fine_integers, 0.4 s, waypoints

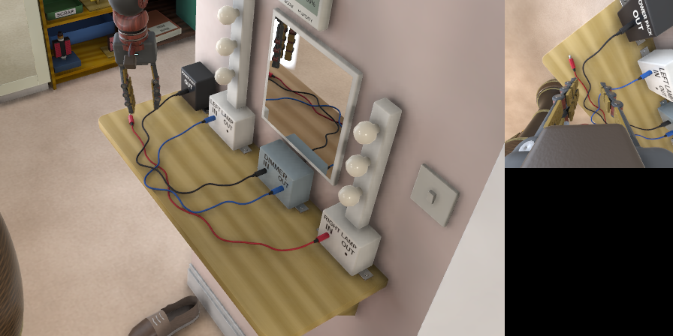R 664 39 1022, 5 -7 -100, 64 -76 8, 45. Base. Camera -221 -862 1990, 61 40 -68, 60 -80 8
66382,3939,102214,28777,10477,363,4541,0,0,0

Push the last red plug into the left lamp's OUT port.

67095,9980,100014,28619,12939,126,4540,-2,-5,-4
